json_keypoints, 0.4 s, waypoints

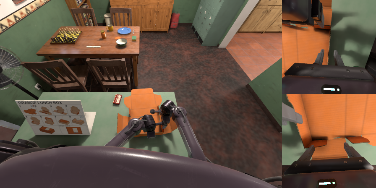R 430 -112 81, -2 0 -100, 98 20 -2, 100. L 327 -39 95, 4 -17 -99, -98 -21 0, 32. Base. Camera 123 9 851, 56 7 -82, 13 -99 0
{"right": {"points": [431.6, -111.4, 201.3, 371.0, -123.8, 82.4, 488.3, -99.8, 80.3]}, "left": {"points": [322.7, -19.3, 212.9, 301.5, -44.7, 94.6, 352.5, -33.9, 94.7]}, "base": [0.0, 0.0, 0.000]}

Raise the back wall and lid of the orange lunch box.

{"right": {"points": [429.3, -112.1, 195.7, 369.9, -124.2, 76.0, 487.6, -100.4, 75.4]}, "left": {"points": [319.7, -19.6, 150.5, 298.6, -45.5, 32.3, 349.6, -34.7, 32.3]}}
